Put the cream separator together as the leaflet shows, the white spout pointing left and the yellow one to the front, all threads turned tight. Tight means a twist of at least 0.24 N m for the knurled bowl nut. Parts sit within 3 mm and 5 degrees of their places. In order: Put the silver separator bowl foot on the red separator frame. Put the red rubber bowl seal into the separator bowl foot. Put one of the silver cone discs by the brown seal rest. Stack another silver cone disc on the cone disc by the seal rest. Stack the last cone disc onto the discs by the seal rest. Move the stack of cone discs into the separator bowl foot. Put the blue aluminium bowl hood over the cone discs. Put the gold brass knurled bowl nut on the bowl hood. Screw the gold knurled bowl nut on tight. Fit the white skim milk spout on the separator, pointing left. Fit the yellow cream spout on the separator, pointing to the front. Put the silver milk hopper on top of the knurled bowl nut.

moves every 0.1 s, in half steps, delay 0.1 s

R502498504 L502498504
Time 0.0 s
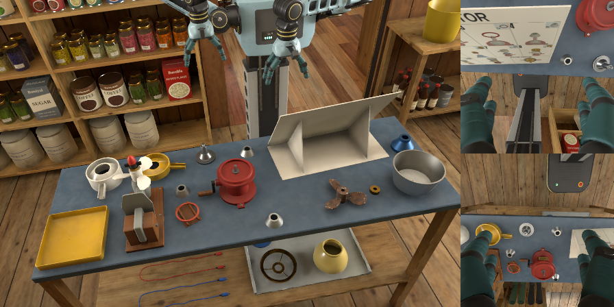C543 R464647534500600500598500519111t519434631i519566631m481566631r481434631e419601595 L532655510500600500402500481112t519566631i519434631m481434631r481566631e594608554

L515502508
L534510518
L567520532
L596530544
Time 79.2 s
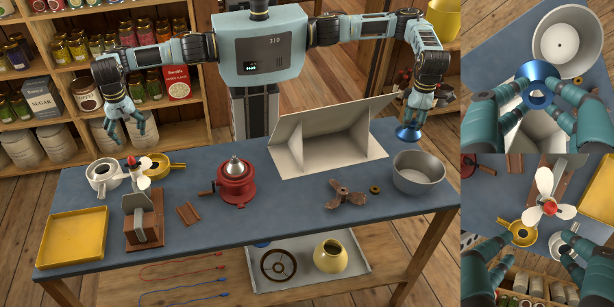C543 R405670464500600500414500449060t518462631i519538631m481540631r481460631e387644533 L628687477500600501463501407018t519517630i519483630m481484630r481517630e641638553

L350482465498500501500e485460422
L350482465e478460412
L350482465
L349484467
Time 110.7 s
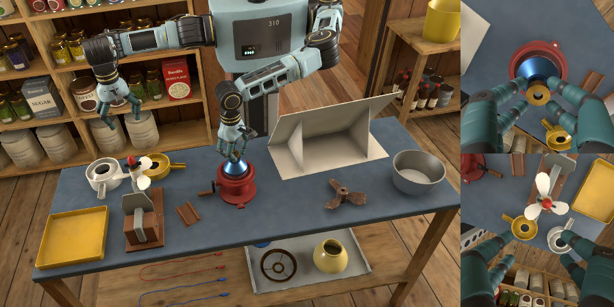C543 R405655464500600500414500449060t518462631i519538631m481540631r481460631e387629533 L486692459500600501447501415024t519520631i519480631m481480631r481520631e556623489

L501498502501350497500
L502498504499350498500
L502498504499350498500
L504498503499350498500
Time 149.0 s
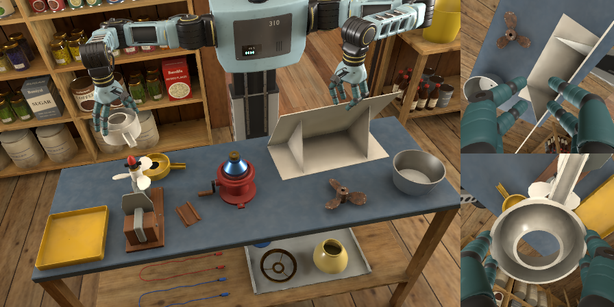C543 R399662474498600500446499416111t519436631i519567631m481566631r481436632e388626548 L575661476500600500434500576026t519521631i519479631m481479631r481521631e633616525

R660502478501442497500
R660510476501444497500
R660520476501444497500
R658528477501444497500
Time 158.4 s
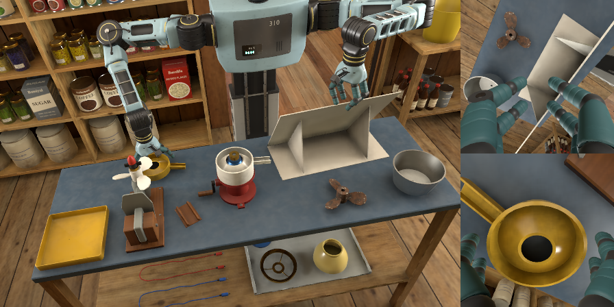C543 R407731490500600500427500432111t518422624i519578624m481578624r481423624e387627545 L575661476500600500434500576026t519521631i519479631m481479631r481521631e633616525

Rt500504503i500493504m500493504r500508504
Rt500505503i500492504m500492504r500508504
Rt500505503i500492503m500493503r500507503
Rt500506503i500493502m500493502r500506502
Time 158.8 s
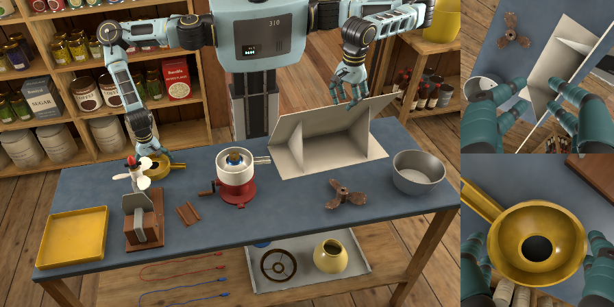C543 R407731490500600500427500432111t518429628i519569630m481569630r481431630e387627545 L575661476500600500434500576026t519521631i519479631m481479631r481521631e633616525

Rt500505502i500495501m500499500r500501500
Rt501500500i500502500
Rt500504502i500490504m500493503r500508503
Rt500509503i500481505m500483505r500518505
Rt500514504i500473506m500476506r500524506
hold
Rt500513504i500476505r500523506
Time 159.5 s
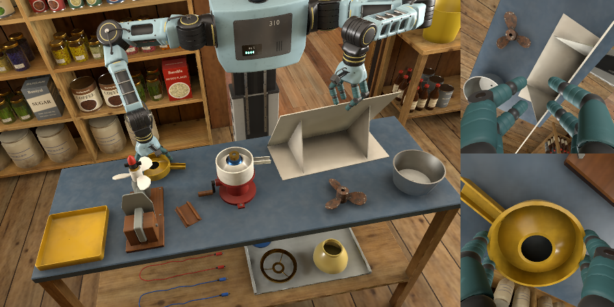C543 R407731490500600500427500432111t519433630i519565631m481566631r481434631e387627545 L575661476500600500434500576026t519521631i519479631m481479631r481521631e633616525

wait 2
R500476504
R500450504
R498412510
R499384514e516484582
R500362516e523484585
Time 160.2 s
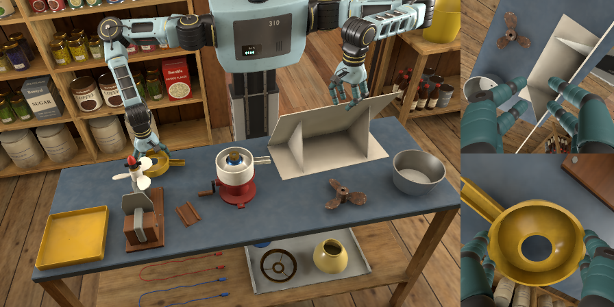C543 R406724490500600500427500432111t519433630i519565631m481565631r481434631e388625550 L575661476500600500434500576026t519521631i519479631m481479631r481521631e633616525

R499352512e523490578
R505348502500494500500e519494549
R517352489500488500500e510498522
R542368464500470500500e491506471
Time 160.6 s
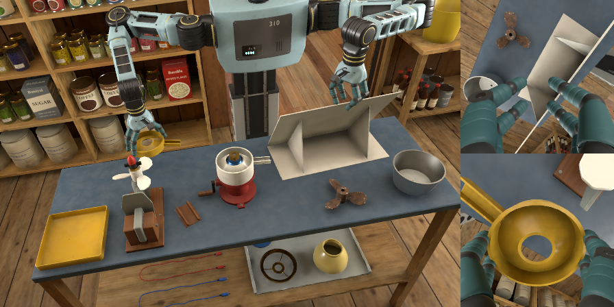C543 R407697492500600499428500431111t519433630i519565631m481565631r481434631e392623565 L575661476500600500434500576026t519521631i519479631m481479631r481521631e633616525

R568390441503452501500
R590412423503436501500
R605430417502428499500
R620456418500422500500
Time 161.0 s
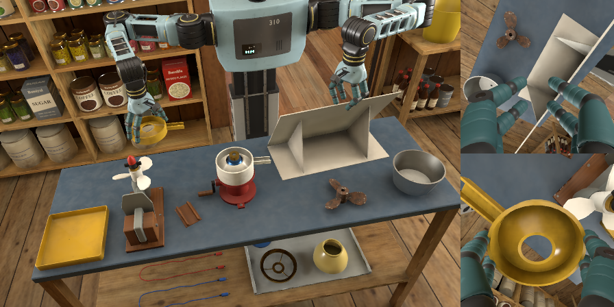C543 R418679481500600500450500414111t519433630i519565631m481565631r481434631e388624549 L575661476500600500434500576026t519521631i519479631m481479631r481521631e633616525

R630482424499416498500
R639504433499414498500
R642514440499414498500
R647518449499414498500
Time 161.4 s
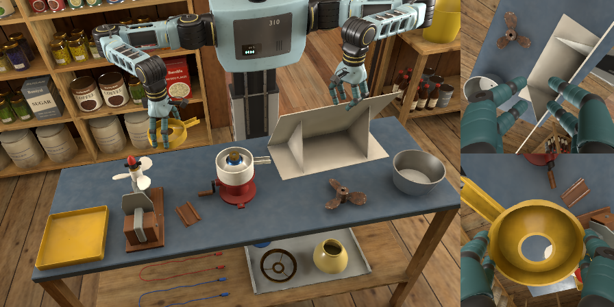C543 R436675469500600501490501401111t519433630i519565631m481565631r481434631e388624528 L575661476500600500435500576026t519521631i519479631m481479631r481521631e633616525

R650520459499414498500
R654522470499414498500
R652524480497416499500e587512374
R644530489496422497500
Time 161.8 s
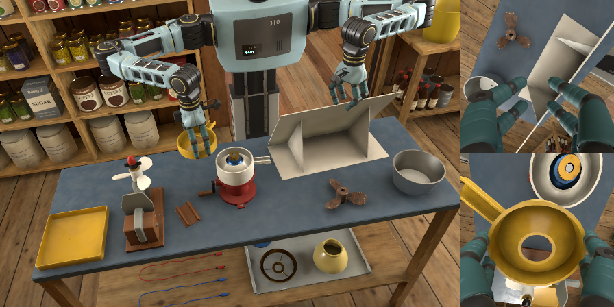C543 R461679461499600501539501408111t519433630i519565631m481565631r481434631e398626502 L575661476500600500434500576026t519521631i519479631m481479631r481521631e633616525

R626534494496434497500
R590536499499452498500
R556536502499470498500
R524524503
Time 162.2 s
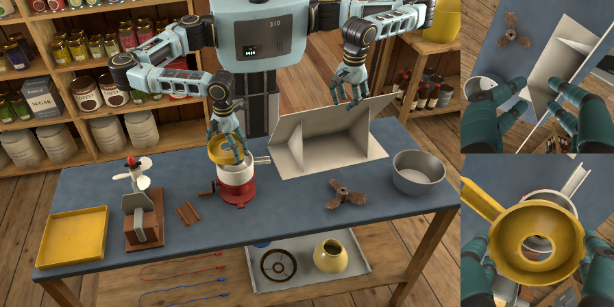C543 R484685459499600500574501433111t519433630i519565631m481565631r481434631e413629485 L575661476500600500434500576026t519521631i519479631m481479631r481521631e633616525

R508512502
hold
hold
Rt499512504i501477505m501478506r501524506
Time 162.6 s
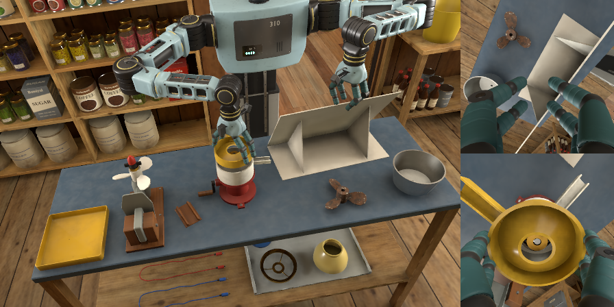C543 R486688459500600500577500436111t519433630i519565631m481565631r481434631e414630484 L575661476500600500434500576026t519521631i519479631m481479631r481521631e633616525

hold
R499502503i501477505m501479506r501523506
R499506503i501477505m501478505r501523506
R499510503
R499512503500498500500
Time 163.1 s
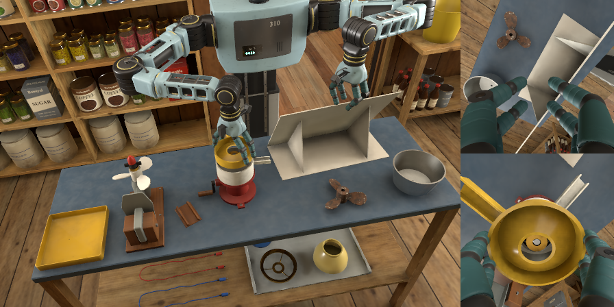C543 R486689459500600500576500436111t518433630i519565631m481566631r481434631e414631484 L575661476500600500434500576026t519521631i519479631m481479631r481521631e633616525

R499512503
R499512503i501478505m501479505r501524506
R498514501
R498514501
